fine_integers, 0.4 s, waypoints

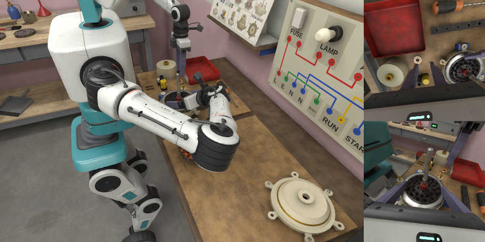R 330 -24 72, -20 83 -52, 97 24 1, 118. L 392 151 101, -3 -1 -100, -2 -100 1, 40. Base. Camera 68 -761 649, 25 70 -67, 94 -35 -2
33015,-2426,7201,-13659,-17572,-7709,11826,39228,15113,10135,31358,-313,-476,3965,0,0,0

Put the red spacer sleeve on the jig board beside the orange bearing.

33040,-2464,6809,-13744,-17598,-7639,11814,38700,5859,13539,31300,-306,-2425,3377,-9,4,3
